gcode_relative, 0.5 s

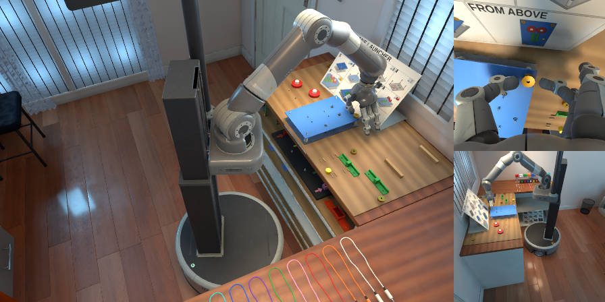R 615 279 869, 1 -1 -100, 49 -87 1, 36, tips 0 -31 158, 30 102 173, 0 28 161, -30 101 173. Base. Camera 85 -848 1955, -5 65 -76, 100 1 -5

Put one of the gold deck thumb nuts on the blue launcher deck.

G91 G1 X3.6 Y-6.4 Z4.7 A-0.5 B-0.2 C0.0 S83.6
M100 (thumb) 0.0 -15.9 14.4
M100 (index) 0.0 12.5 -10.1
M100 (middle) 0.0 14.0 14.0
M100 (ring) 0.0 12.6 -10.1
